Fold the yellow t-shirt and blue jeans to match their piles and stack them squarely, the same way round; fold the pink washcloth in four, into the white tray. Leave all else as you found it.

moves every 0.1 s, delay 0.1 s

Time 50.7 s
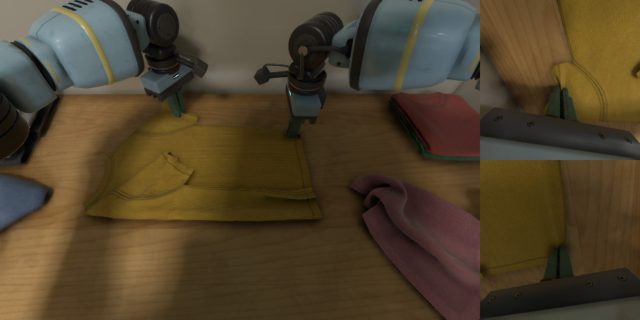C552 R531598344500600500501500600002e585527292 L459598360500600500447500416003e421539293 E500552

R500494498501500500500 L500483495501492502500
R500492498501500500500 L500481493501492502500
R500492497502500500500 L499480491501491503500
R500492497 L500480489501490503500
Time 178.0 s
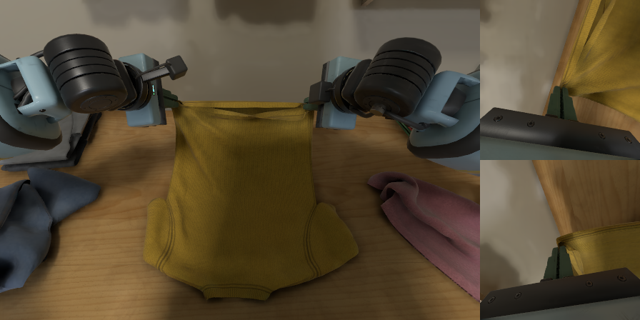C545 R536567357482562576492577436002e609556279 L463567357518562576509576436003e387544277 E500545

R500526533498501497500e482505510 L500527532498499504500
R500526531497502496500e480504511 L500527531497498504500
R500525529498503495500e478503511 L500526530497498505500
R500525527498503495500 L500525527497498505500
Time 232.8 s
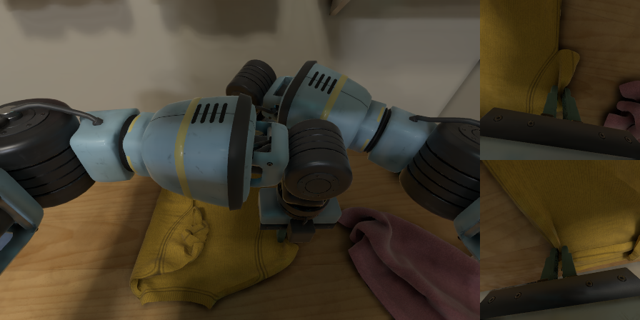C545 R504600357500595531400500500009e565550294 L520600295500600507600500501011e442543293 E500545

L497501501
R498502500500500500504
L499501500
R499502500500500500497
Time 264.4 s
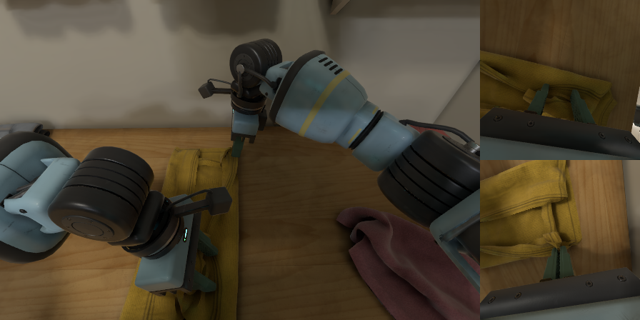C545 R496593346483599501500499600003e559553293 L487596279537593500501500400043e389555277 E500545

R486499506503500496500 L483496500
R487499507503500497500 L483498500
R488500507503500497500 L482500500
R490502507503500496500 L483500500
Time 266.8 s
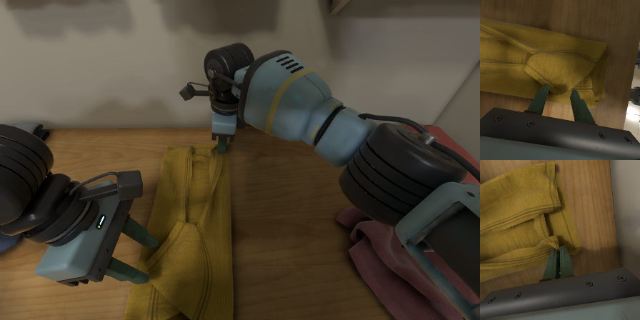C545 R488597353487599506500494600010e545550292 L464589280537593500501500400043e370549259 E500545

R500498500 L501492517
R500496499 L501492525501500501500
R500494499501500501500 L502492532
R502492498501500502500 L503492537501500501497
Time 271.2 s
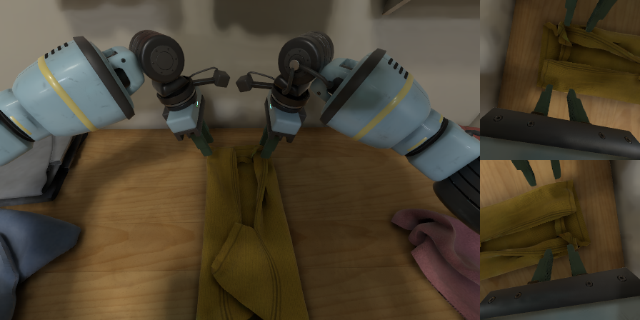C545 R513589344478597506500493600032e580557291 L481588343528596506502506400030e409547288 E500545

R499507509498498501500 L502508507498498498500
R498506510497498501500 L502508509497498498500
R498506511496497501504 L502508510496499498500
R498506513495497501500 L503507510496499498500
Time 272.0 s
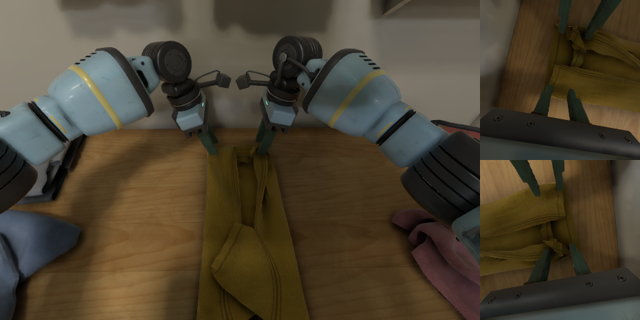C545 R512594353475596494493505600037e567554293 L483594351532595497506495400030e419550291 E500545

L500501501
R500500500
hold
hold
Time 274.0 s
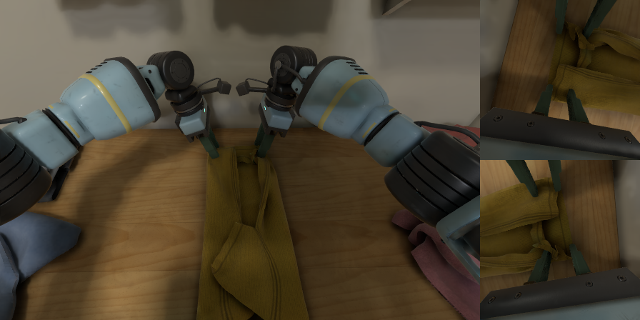C545 R512599356475596491492507599037e563554293 L483599352532595496507493400029e421552291 E500545

R500502498500500500494 L500501499500500500494
R500502496500500500490 L500501497500500500490
R500502496500500500493 L500500496
R500502496500500500490 L500500497500500500495
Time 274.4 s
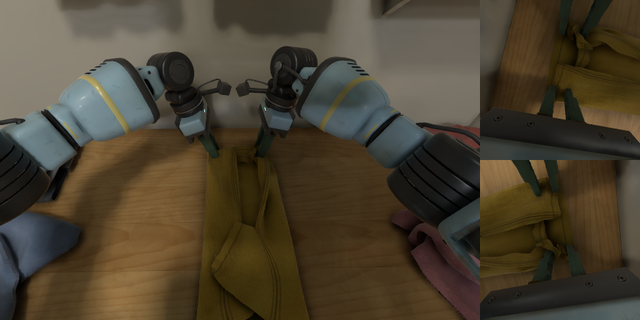C545 R512599354475596491492507599024e564555293 L483599351532595496507493400019e420552291 E500545

R501502496 L500501498
R501502497501500500495 L500501498500500500496
R500503497 L501500498
R501503496500500500495 L501500498500500500497
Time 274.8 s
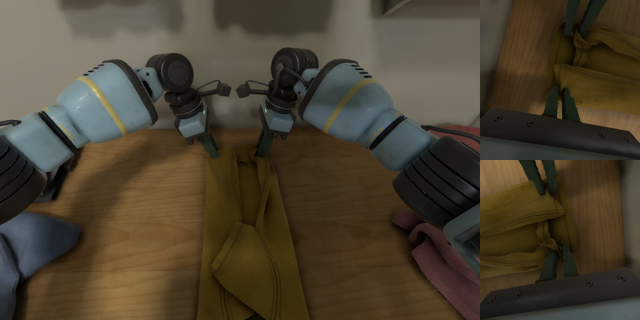C545 R512599353475596492491506599012e566556293 L483599350532595496507494400009e419553290 E500545

R501503496 L500501498
L500501499500500500504
R500503498
hold
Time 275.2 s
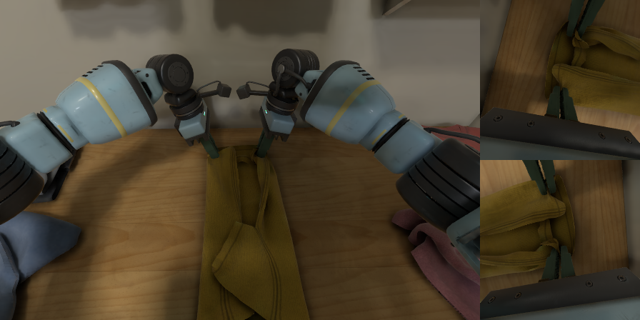C545 R512599352474596492492506599006e568557293 L483599349532595496507494400004e418553290 E500545

R500503499500500500495 L500501500500500500495
hold
hold
hold
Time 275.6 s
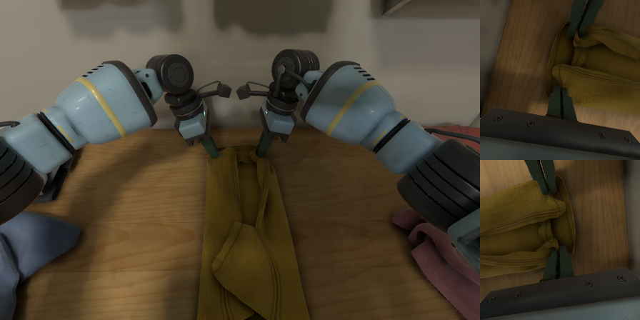C545 R512599352474596492492506599004e568557293 L483600349532595496507494400002e418553290 E500545

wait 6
R501499500501500500500 L500497500501500501500
R501495499502501500500 L500492499502500501500
R501490498503501500500 L500489498502500500500
R501487496504500500500 L500487496503499500500e492491500
R501485495505500500500 L500485495503499501500
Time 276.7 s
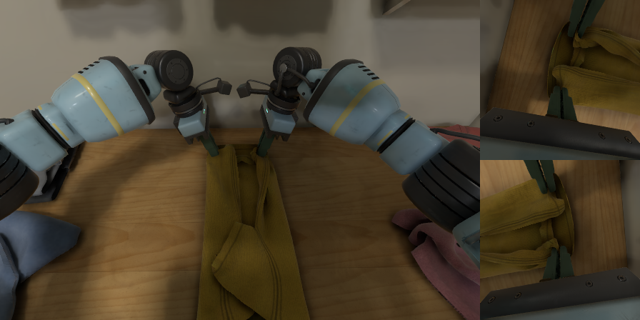C545 R512597351474597495492503600004e570557292 L483597349532595498507496400002e417552290 E500545

R501484494505501500500 L500484494503499501500
R501484493505501500500 L500484493504500501500
R502484491505501500500 L500484491504500501500
R502484489505501500500 L499484490504499500500
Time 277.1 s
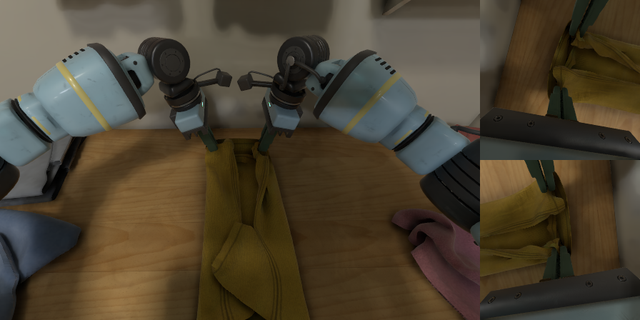C545 R513590348474597502493496600004e576556292 L483590346530595504508502400002e413548289 E500545

R502484488505501500500 L499484488504499500500
R502484486505500500500 L500484486504500501500
R503485484504500500500 L500485485504500501500
R503487484504501500500 L500487485504499501500
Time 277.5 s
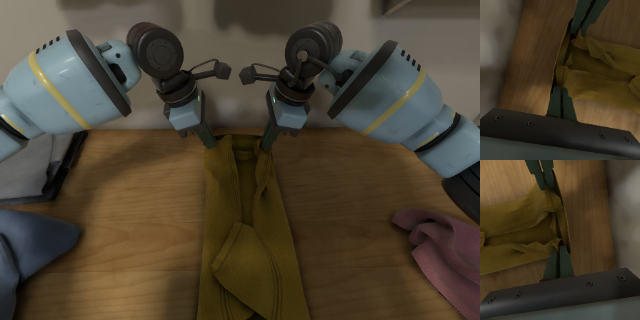C545 R513583343474596510494488599004e583555291 L483583341529595510509508401002e408545288 E500545

R502489484504501500500 L500488485503499500500
R502490486503500500500 L500489486502500500500
R502492488502500500500 L500491488502500500500
R501496493 L500495493
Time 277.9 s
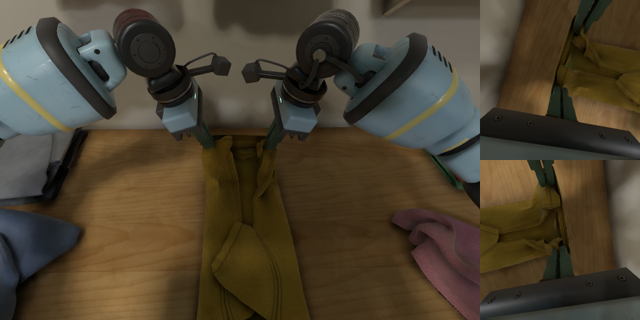C545 R515578336474595516495482598004e588555289 L483578334529595515509513401002e403543286 E500545

R500499498
hold
hold
hold
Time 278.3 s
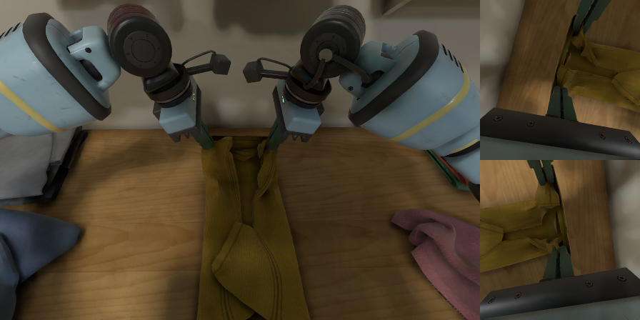C545 R515577334474595517495481598004e589554289 L483576332529594516510514401002e402543285 E500545

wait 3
B499500500
B491499500
R500500500501500500500 L500500500 B478499500
B464498500
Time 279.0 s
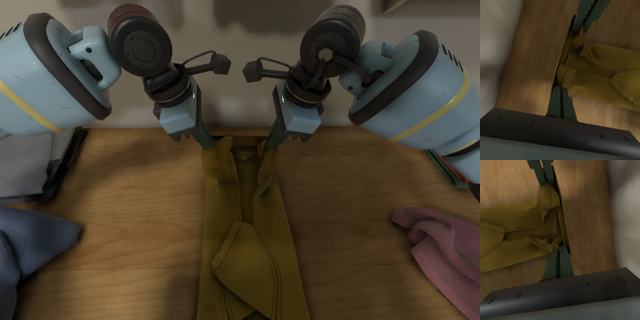C545 R515577334474595516495482598004e589554289 L483577332529594516510513401002e402543286 E500545

R500497496 B452497500
B444497500
L500499499501500501500 B440497500
B442497500
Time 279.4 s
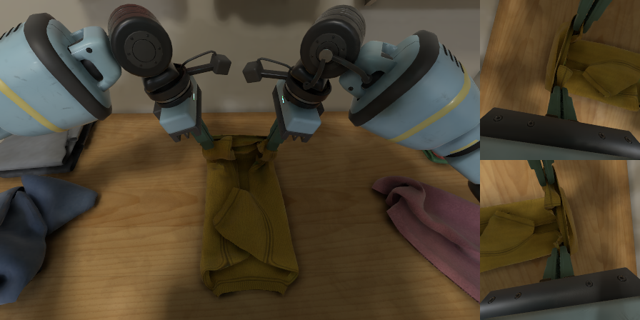C545 R515577334474595517495481598004e589554292 L483576333529594516510514401002e402543289 E500545

B448498500
B457498500
B468498499
B482499500
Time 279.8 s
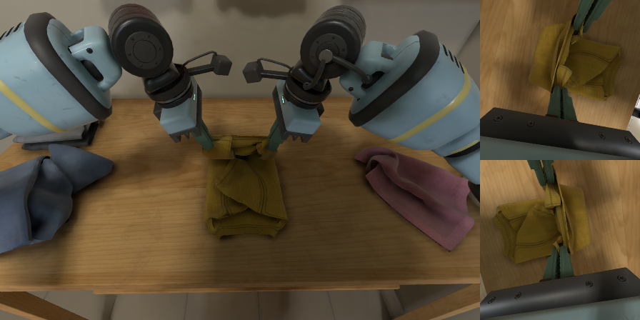C545 R515577335474595518495480598004e589555291 L483576333528594517509515402002e402543288 E500545

hold
hold
hold
hold
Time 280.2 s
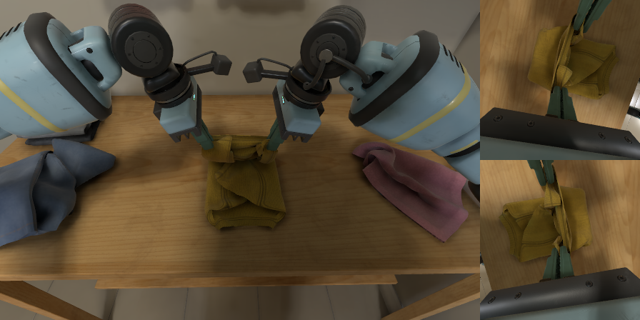C545 R515577334474595517495481598004e589554288 L483576332528595517509514401002e403542285 E500545

hold
hold
hold
hold
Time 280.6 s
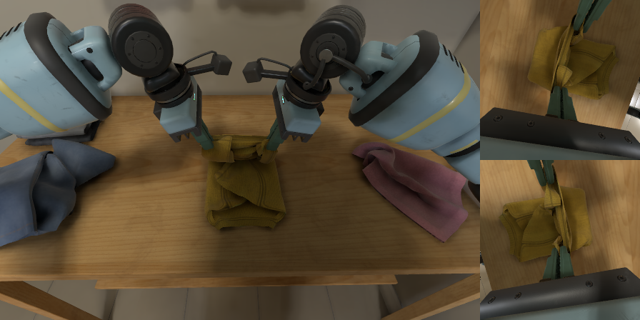C545 R515577334474595518495481598004e589554289 L483576333528595517509515402002e403543286 E500545

hold
R500501497503501500500 L500501497503500500500
R501502494506501500500 L500502494506499500500
R501503491508501500500 L501503491508499501500
R501503490509502501500 L501503490509499501500
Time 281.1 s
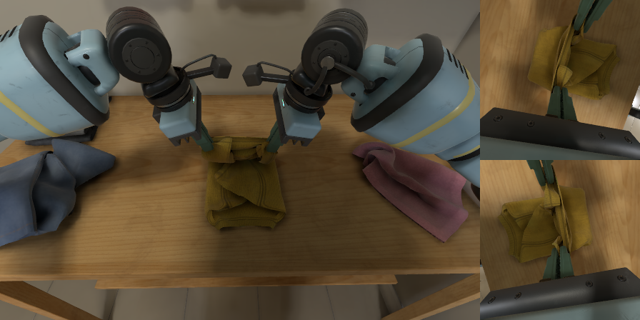C545 R515577333474594522496476597004e591555288 L483577331528594521510519402002e401543285 E500545

R501505489510502501500 L501504490510499501500
R501506489511502500500 L501506489511499501500
R501506489512502500500 L500507489512498501500
R501507489512502500500 L500507489513498501500
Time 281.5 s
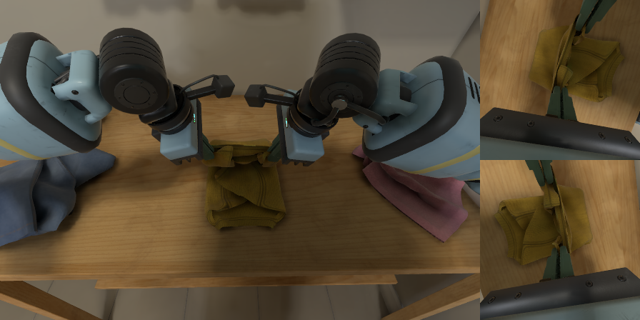C545 R515579328475590536498462592004e596558285 L484578327526590535511534406002e397544283 E500545

R502509489512503500500 L500507489513499501500
R501508489513503501500 L501508490513499501500
R501509489513502501500 L501509490513498501500
R501510490513502501500 L500510490513498501500
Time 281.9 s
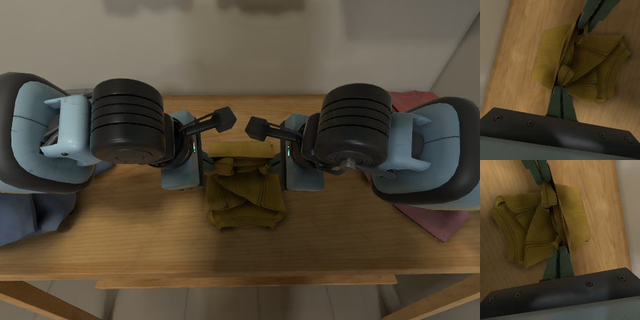C545 R516582323476581554502445584004e601562282 L484582322524581553512552415002e395547281 E500545

R501511490513502501500 L500511490513498501500
R501511491513502500500 L500511491513499501500
R501511492513502500500 L501511492513499502500e504510501
R501511493512502501500 L500511493512498501500e505510501
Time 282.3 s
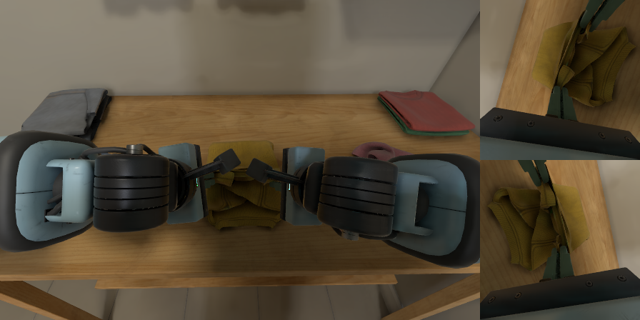C545 R516587319476568569505430571004e603568278 L484586318522569569513567427002e395552281 E500545

R501508494509502501500 L500509495509498501500
R499505495506501500500e501500500 L500507496506499501500
R497505496505500500500e502471511 L500505497505500501500
R495505495505500501500e498443521 L500505497505500500500
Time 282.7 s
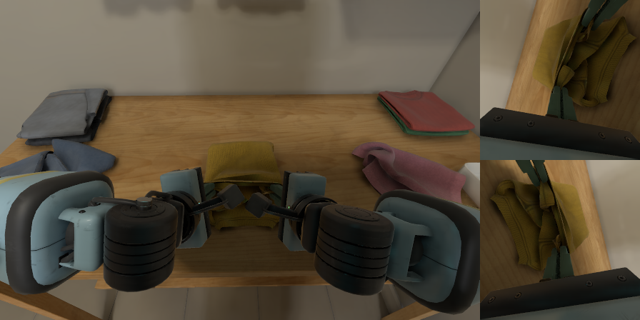C545 R516591316477558578507421561004e604572276 L484590315519559578514577438002e397556281 E500545

R488504492504499502500e485428527 L500505498505499500500
R488505492502498502500e473422524 L500505498504499500500
R502507498502501499500e469420516 L500504498503500501500
R518504506503504498500e474428505 L500503498503500501500
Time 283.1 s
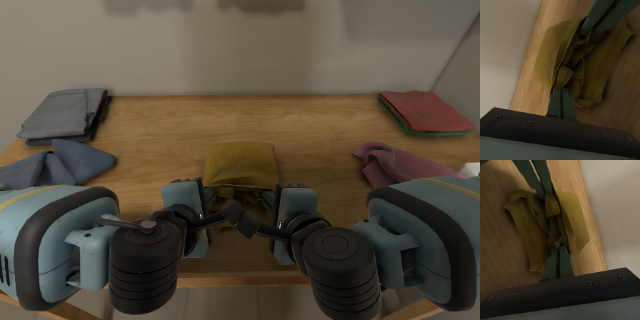C545 R512592313474552581508417555004e598544286 L484592314519554582514581443002e398559281 E500545

R516501506502504498500e485461500
Re495488500
hold
hold
